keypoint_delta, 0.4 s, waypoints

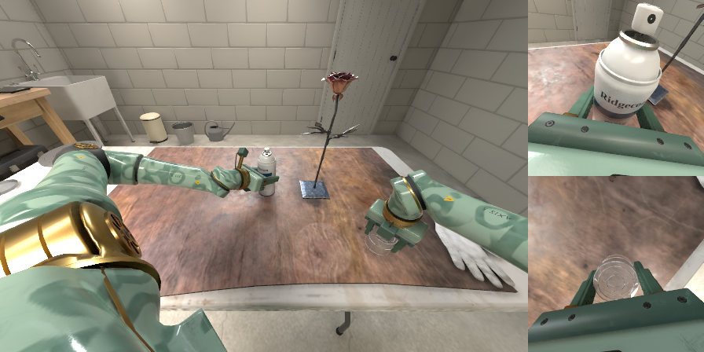R 332 447 280, 16 98 13, 64 0 -77, 63. L 16 401 517, 67 37 64, 70 -1 -72, 65. Camera 1226, 0 62 78, 100 0 0

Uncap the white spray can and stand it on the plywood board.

R500510499508499493494499507 L496509504491500511503499495
